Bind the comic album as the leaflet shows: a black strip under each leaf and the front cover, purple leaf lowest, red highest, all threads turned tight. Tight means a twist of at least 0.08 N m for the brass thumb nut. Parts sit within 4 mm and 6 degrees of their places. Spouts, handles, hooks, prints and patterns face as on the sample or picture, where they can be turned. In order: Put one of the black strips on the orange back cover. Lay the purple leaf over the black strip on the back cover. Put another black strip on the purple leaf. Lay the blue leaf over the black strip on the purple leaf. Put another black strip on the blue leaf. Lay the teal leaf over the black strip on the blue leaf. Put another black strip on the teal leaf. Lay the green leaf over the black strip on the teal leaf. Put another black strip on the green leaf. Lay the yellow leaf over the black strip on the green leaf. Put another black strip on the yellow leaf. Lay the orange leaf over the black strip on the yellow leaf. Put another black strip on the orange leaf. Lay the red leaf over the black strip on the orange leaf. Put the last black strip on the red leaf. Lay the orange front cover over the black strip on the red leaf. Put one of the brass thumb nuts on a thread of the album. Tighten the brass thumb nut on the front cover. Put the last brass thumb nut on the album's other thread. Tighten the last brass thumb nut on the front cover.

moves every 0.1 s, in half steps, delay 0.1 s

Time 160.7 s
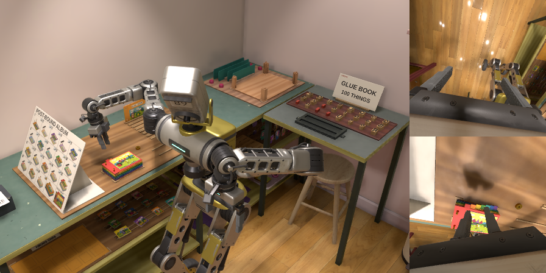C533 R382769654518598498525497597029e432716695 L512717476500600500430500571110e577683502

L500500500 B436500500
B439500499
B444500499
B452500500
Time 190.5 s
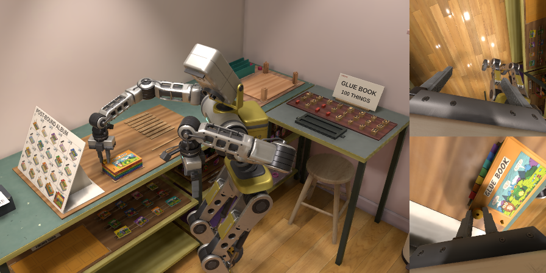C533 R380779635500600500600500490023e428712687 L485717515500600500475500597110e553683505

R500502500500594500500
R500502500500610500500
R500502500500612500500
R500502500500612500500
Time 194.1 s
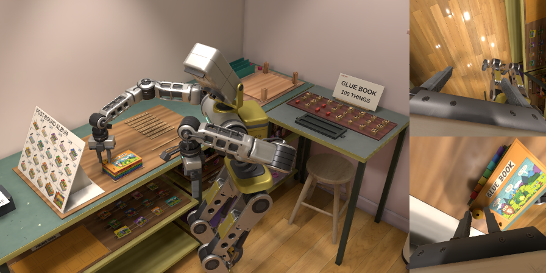C533 R380780635500600500599500511030e428712688 L485717515500600500475500597110e553682504

R498500500498388500500
R500500500498388500500
R500500500500388500500
R500500500500388500500
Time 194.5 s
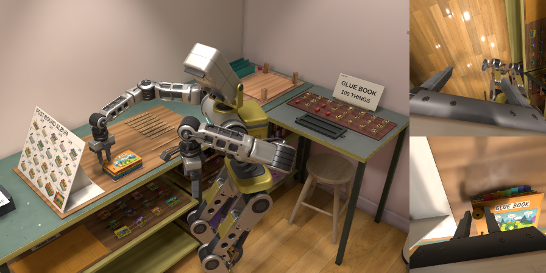C533 R380780635500600500559500581030e428714688 L485717515500600500475500597110e553682504

R500500500500388500500
R500502500500388500500e500498498
R500500500500396500500
R500498500500432500500
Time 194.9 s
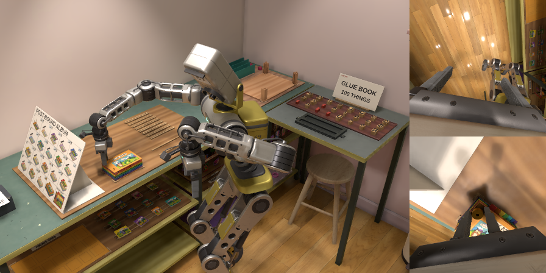C533 R380780635500600500480500598030e428714688 L485717515500600500475500597110e553683505

R500498500500480500489
R500502500500540500500
R500502500500588500500
R500500500500608500500
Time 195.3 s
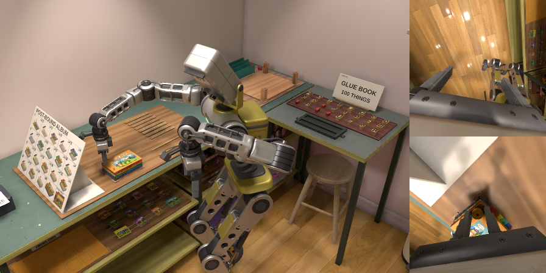C533 R380780635500600500482500598030e428714688 L485717515500600500475500597110e553683505

R500498500500612500500
R500498500500612500500
R500498500500612500500e500488498
R500498500500612500494
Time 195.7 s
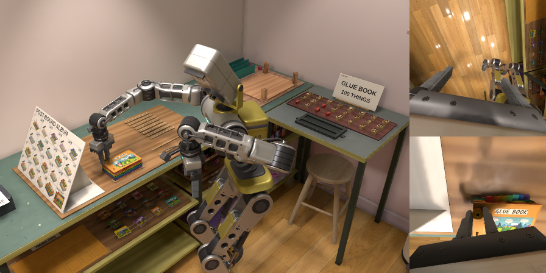C533 R380780635500600500560500580024e428714688 L485717515500600500475500597110e553683505

R500498500502612500500
R500500500500612500500
R500500500500612500500
R500498500500612500500
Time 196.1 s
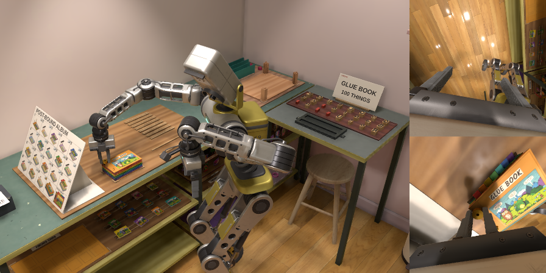C533 R380780635500600500600500509023e428712688 L485717515500600500475500597110e553683505

R500498500500612500500
R502500500500612500500
R502500500500612498500
R500500500500614498500e499490494
